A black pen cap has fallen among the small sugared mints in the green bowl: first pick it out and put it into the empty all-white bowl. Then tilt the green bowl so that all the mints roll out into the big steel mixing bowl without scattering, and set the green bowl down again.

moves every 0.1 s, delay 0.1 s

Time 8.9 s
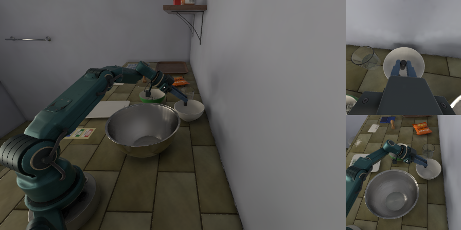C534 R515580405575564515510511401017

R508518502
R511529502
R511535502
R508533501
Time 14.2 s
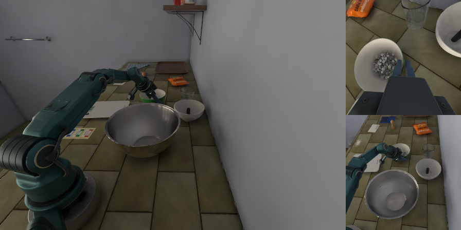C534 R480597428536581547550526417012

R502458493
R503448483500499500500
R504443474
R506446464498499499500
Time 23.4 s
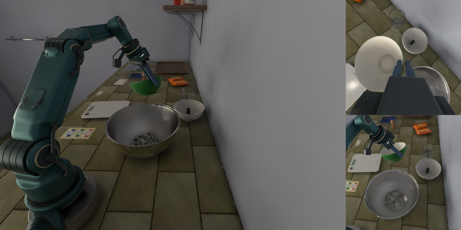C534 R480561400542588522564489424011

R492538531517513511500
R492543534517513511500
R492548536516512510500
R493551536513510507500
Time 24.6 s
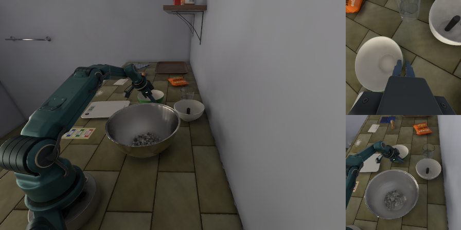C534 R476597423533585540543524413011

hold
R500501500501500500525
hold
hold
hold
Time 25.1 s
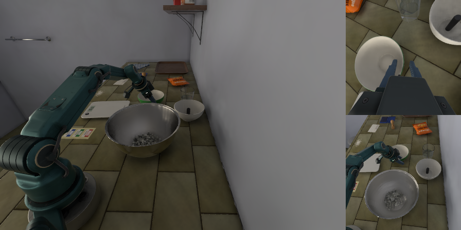C534 R476597423533585541543525413036

R500499500
R498494497
R495487494
R491475488
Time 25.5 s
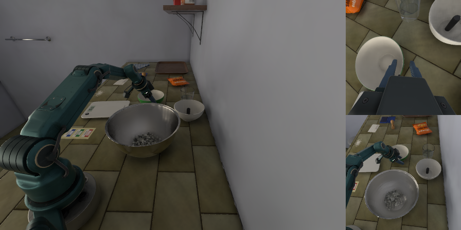C534 R476596423533585541543525413036

R488464482500500500540
R487456478500500500540
R487453476500500500526
R490459479
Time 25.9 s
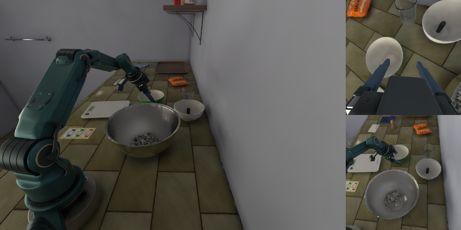C534 R472583417533585541543526413078

R493468483
R496481489
hold
hold
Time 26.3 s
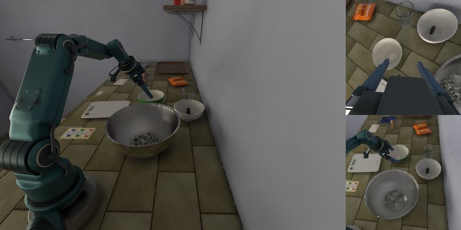C534 R470573411533585541543526413080

hold
hold
hold
hold
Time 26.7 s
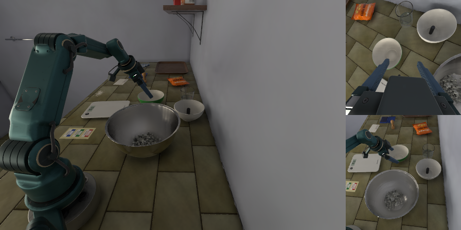C534 R470573411533585541543525413080

hold
hold
hold
hold
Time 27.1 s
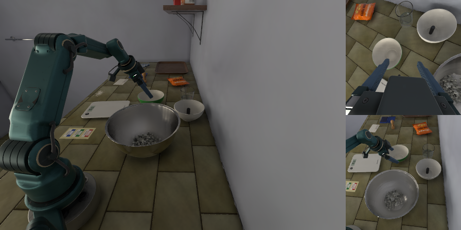C534 R470573411533585541543525413080

done
